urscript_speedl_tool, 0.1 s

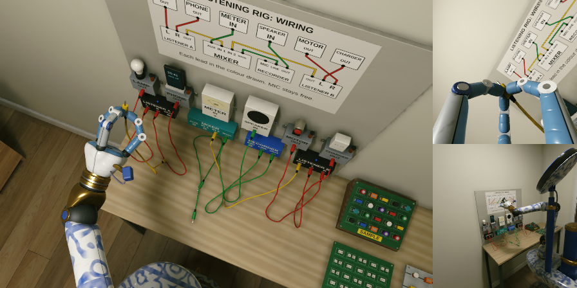R -184 683 358, 39 -37 84, 15 93 34, 8, tips 0 -11 130, 12 4 132, -11 5 132. Base. Camera 1282, 1 93 38, 100 -1 0

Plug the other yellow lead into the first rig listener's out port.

speedl(in_tool([-0.062, -0.115, 0.066, 0.00, 0.00, 0.00]), a=5)
rq_move(255)
set_thumb([0.000, 0.000, 0.000])
set_index([0.000, 0.000, 0.000])
set_middle([0.000, 0.000, 0.000])
set_base([0.000, 0.000, 0.00])
